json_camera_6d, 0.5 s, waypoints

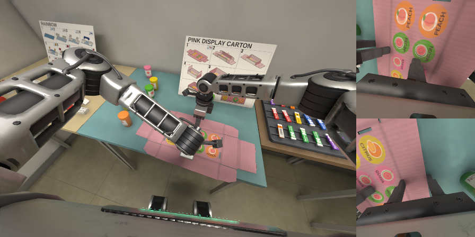R 102 9 586, -2 65 76, 33 -72 61, 56. L 58 105 509, 14 23 96, -30 94 -18, 0. Base. Head 6 52. Camera 481, 0 -62 -79
{"right": {"position": [0.102, 0.009, 0.586], "rotation": [-0.943, -0.266, 0.200, 0.333, -0.716, 0.613], "gripper": 0.056}, "left": {"position": [0.058, 0.105, 0.509], "rotation": [0.944, 0.263, -0.201, -0.299, 0.937, -0.178], "gripper": 0.000}, "base": [0.000, 0.000, 0.000], "head": [0.103, 0.909]}

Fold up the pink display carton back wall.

{"right": {"position": [0.097, 0.015, 0.578], "rotation": [-0.944, -0.263, 0.200, 0.329, -0.698, 0.636], "gripper": 0.054}, "left": {"position": [0.061, 0.105, 0.523], "rotation": [0.944, 0.262, -0.202, -0.298, 0.937, -0.180], "gripper": 0.000}, "base": [0.000, 0.000, -0.001], "head": [0.104, 0.908]}
